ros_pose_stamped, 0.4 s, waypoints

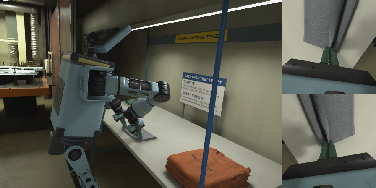R 361 -116 833, 43 0 -90, 90 0 43, 4. L 358 135 836, 43 -1 -91, -91 0 -43, 5. Base. Camera -308 -1213 1404, 50 84 -20, 86 -50 6
right_pose: {position: {x: 0.3610, y: -0.1160, z: 0.8328}, orientation: {x: 0.692, y: 0.689, z: 0.155, w: 0.154}}
right_gripper: {position: 0.0041}
left_pose: {position: {x: 0.3578, y: 0.1353, z: 0.8357}, orientation: {x: -0.688, y: 0.692, z: -0.157, w: 0.151}}
left_gripper: {position: 0.0054}
base: {forward: 0.0000, left: 0.0000, turn_left: 0.000}

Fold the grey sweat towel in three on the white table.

right_pose: {position: {x: 0.3607, y: -0.1160, z: 0.8345}, orientation: {x: 0.692, y: 0.688, z: 0.155, w: 0.154}}
right_gripper: {position: 0.0000}
left_pose: {position: {x: 0.3582, y: 0.1353, z: 0.8373}, orientation: {x: -0.688, y: 0.692, z: -0.157, w: 0.150}}
left_gripper: {position: 0.0066}
